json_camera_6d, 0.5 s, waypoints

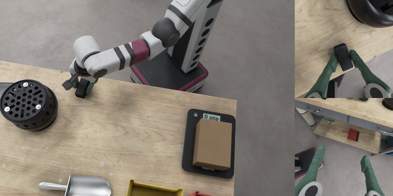R -420 -449 1000, 4 92 40, -99 0 10, 100. L -232 -43 895, -29 46 84, -92 -38 -11, 33. Camera 839, 3 -40 -92
{"right": {"position": [-0.420, -0.449, 1.000], "rotation": [-0.096, 0.402, -0.911, -0.995, 0.000, 0.104], "gripper": 0.100}, "left": {"position": [-0.232, -0.043, 0.895], "rotation": [-0.272, 0.805, -0.527, -0.919, -0.380, -0.107], "gripper": 0.033}}

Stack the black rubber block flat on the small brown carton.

{"right": {"position": [-0.420, -0.449, 1.000], "rotation": [-0.095, 0.401, -0.911, -0.995, 0.000, 0.104], "gripper": 0.100}, "left": {"position": [-0.226, -0.054, 0.863], "rotation": [-0.264, 0.807, -0.528, -0.922, -0.372, -0.109], "gripper": 0.019}}
